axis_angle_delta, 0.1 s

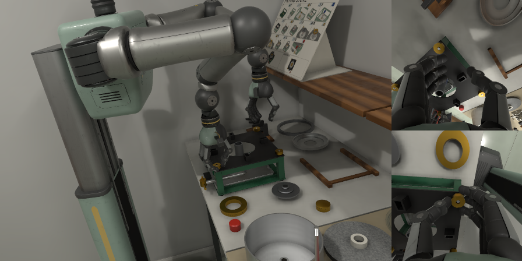R 302 -16 925, -1 -1 -100, -94 -34 1, 22, tips 0 -18 145, 23 12 145, 0 22 147, -23 11 145. L 502 203 982, 1 0 -100, 85 -53 0, 37, tips 0 28 145, 23 -26 147, 0 -26 146, -23 -26 146. Base. Camera 339 -950 1448, -9 92 -38, 99 2 -17

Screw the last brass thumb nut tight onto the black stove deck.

right position: -0.1 0.0 -0.1; rotation: 0.00 -0.02 -1.00 27.5; gripper: 0.7; thumb: 0.0 0.6 -0.2; index: 0.0 0.0 0.0; middle: 0.0 -1.0 -0.3; ring: 0.0 0.0 0.0
left position: 0.0 0.0 0.0; gripper: 3.7; thumb: 0.0 0.0 -0.1; index: 0.0 0.0 0.0; middle: 0.0 0.0 0.0; ring: 0.0 0.0 0.0
base: 0.0 0.0 0.0
